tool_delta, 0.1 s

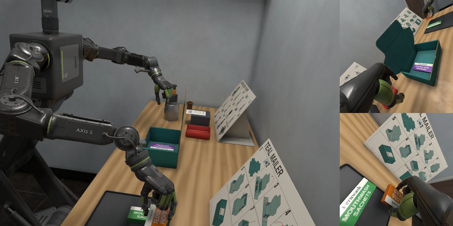R 8 507 624, -4 97 -25, 98 0 -18, 30, tips 15 19 124, 16 82 125, 6 45 62, -10 43 56, -22 41 51. L -1 411 1342, 10 99 -10, -70 14 70, 25, tips 15 -19 124, 16 -75 125, 6 -43 74, -10 -40 67, -22 -39 60. Base. Camera 1394, 3 32 95, 100 -8 0

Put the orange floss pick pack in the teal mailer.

R500500498501500500485t502521495i501480497m500500500r500500500l501500501 L500500500t500501500i500500500m500500500r500500500l500501499 B500500500
